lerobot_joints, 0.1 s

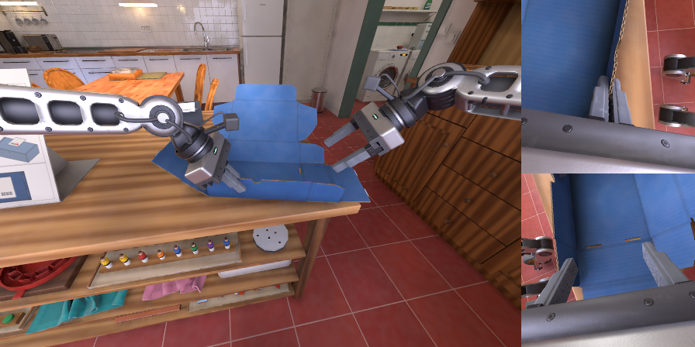R joints 116 54 -118 91 -38 57 -69, 502 -174 102, 12 68 -72, 99 -7 11, 85. L joints 112 41 -113 108 -63 45 -42, 445 47 50, 11 -55 -83, -98 7 -18, 3. Torso joints 267. Base. Head 0 38. Camera 126 0 333, 79 0 -61, 0 -100 0
{"right_j1.pos": 116.4, "right_j2.pos": 54.2, "right_j3.pos": -117.6, "right_j4.pos": 91.0, "right_j5.pos": -37.8, "right_j6.pos": 57.3, "right_j7.pos": -69.2, "right_grip.pos": 78, "left_j1.pos": 111.6, "left_j2.pos": 40.6, "left_j3.pos": -113.0, "left_j4.pos": 107.6, "left_j5.pos": -63.4, "left_j6.pos": 45.0, "left_j7.pos": -41.8, "left_grip.pos": 2, "t1.pos": 267.2, "forward.pos": 0.0, "left.pos": 0.0, "turn_left.pos": 0.0, "pan.pos": 0.0, "tilt.pos": 37.9}

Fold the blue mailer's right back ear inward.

{"right_j1.pos": 108.9, "right_j2.pos": 52.6, "right_j3.pos": -114.4, "right_j4.pos": 77.5, "right_j5.pos": -32.9, "right_j6.pos": 63.1, "right_j7.pos": -78.7, "right_grip.pos": 78, "left_j1.pos": 110.2, "left_j2.pos": 41.4, "left_j3.pos": -111.5, "left_j4.pos": 106.4, "left_j5.pos": -61.5, "left_j6.pos": 47.2, "left_j7.pos": -46.9, "left_grip.pos": 0, "t1.pos": 267.2, "forward.pos": 0.1, "left.pos": -0.1, "turn_left.pos": 0.0, "pan.pos": 0.0, "tilt.pos": 37.9}
